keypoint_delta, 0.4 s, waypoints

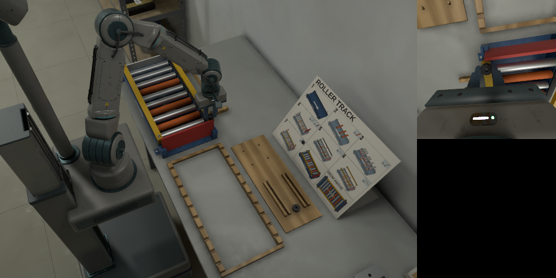R 4 1061 937, 0 100 0, -92 0 -38, 25. Base. Camera 1967, 0 79 61, 100 0 0

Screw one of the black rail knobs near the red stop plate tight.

R500500500492500487508500513 B500500500
